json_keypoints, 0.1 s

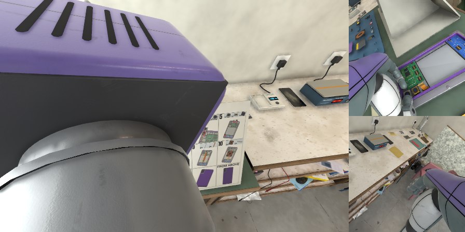R 355 -11 1266, 0 0 -100, 100 0 0, 96, tips 15 -12 123, 21 106 124, 4 106 125, -13 107 122. L -145 429 874, -17 -2 -99, -97 19 16, 6, tips 18 -32 107, 18 -62 108, 6 -43 73, -10 -40 66. Base. Head 70 50. Camera 67 73 1397, 22 61 -76, 94 -34 0
{"right": {"points": [354.9, -11.3, 1385.5, 297.0, -11.0, 1265.5, 413.0, -10.9, 1265.5], "thumb": [14.9, -12.0, 123.1], "index": [21.1, 105.6, 124.2], "middle": [3.9, 106.2, 125.3], "ring": [-12.5, 106.7, 121.6]}, "left": {"points": [-124.5, 430.8, 991.9, -157.4, 431.2, 875.8, -132.0, 426.1, 871.6], "thumb": [17.5, -31.6, 106.5], "index": [17.7, -62.5, 108.0], "middle": [6.4, -43.2, 73.1], "ring": [-9.9, -40.3, 65.6]}, "base": [0.0, 0.0, 0.000], "head": [1.226, 0.867]}

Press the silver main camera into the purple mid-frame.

{"left": {"points": [-124.7, 431.4, 993.1, -156.2, 431.3, 876.6, -130.6, 426.2, 872.7], "thumb": [17.4, -31.7, 106.5], "index": [17.7, -62.1, 107.5], "middle": [6.4, -43.2, 74.0], "ring": [-9.9, -40.3, 65.8]}, "base": [0.0, -0.1, 0.000]}
